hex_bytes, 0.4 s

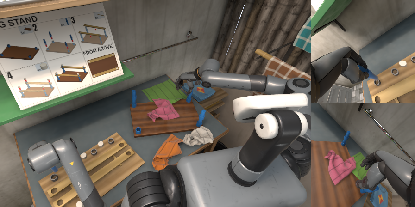R 203 739 843, 0 100 1, -74 -1 67, 46, tips 17 16 123, 26 78 124, 6 78 124, -15 78 121. L -377 765 417, -7 100 7, 68 10 -72, 11, tips 16 -30 123, 24 -56 125, 6 -60 125, -13 -52 121. Base. Camera 1730, 5 71 70, 100 -7 0

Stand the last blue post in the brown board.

80080080080080080085F800800800800800800800800800800800800B0C8AF7B180F801854FFF8097AA7CE80083F7E48008227EC800800800800800800
